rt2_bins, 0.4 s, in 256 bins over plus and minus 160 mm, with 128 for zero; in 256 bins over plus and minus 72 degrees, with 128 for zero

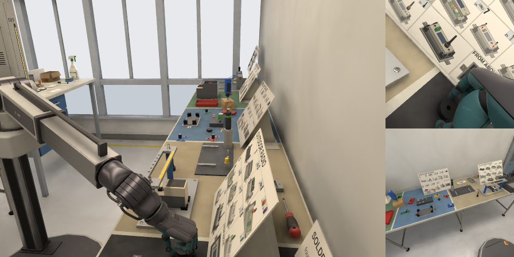R 789 -389 16, 0 0 -100, 99 17 0, 22, tips 15 19 122, 15 75 123, 7 36 87, -9 31 78, -18 32 71. Base. Camera 913 -995 587, -14 93 -34, 99 13 -3

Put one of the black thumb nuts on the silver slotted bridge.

0 128 128 128 128 128 128 227 128 132 128 128 119 127 128 128 128 128 128 128 128 128 128 128 128 128
